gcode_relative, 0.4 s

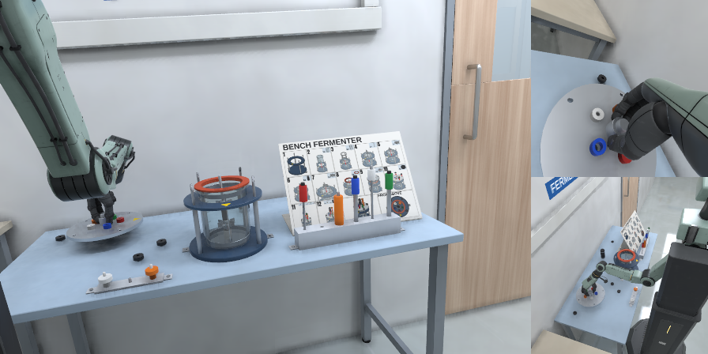R -17 614 77, 0 0 -100, -68 73 0, 26, tips 19 34 148, 31 78 150, 8 79 150, -13 52 67. Base. Camera 321 -535 439, 17 95 -24, 98 -20 -8

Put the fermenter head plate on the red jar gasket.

G91 G1 X47.8 Y-22.9 Z48.6 A0.2 B0.1 C-9.3 S11.1
